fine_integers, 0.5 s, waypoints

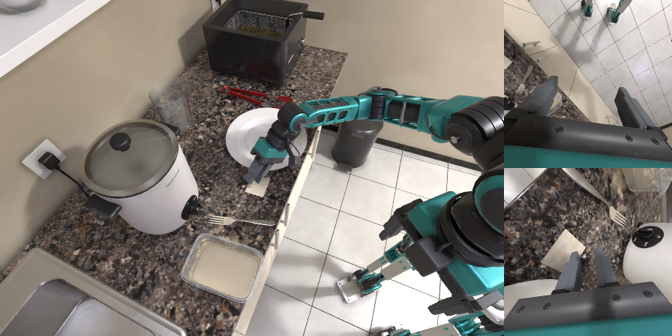R 449 -439 49, 62 17 -77, 74 20 64, 26. L 342 -61 313, 0 0 -100, 0 100 0, 94. Camera 565 -45 709, -16 -54 -83, -93 36 -6
44868,-43912,4905,15932,20795,7557,2557,34161,-6115,31329,26,-31416,27,9400

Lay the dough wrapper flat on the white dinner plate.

44992,-43754,2270,15931,20793,7552,2557,34160,-6113,31325,26,-31415,25,9400
